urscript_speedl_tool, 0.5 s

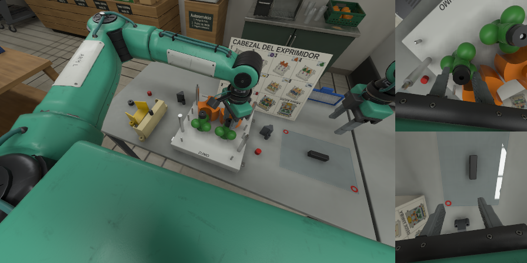R 482 384 281, 0 100 0, -24 -1 -97, 59. L 118 413 311, 0 100 0, -34 0 94, 41. Base. Camera 1384, 0 84 54, 100 0 0

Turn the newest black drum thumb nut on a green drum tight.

speedl(in_tool([0.000, 0.000, 0.000, 0.00, 0.00, 0.00]), a=5) # right
rq_move(118) # right
speedl(in_tool([-0.001, 0.000, 0.001, -0.01, 0.00, -2.03]), a=5) # left
rq_move(161) # left
set_base([0.000, 0.000, 0.000])
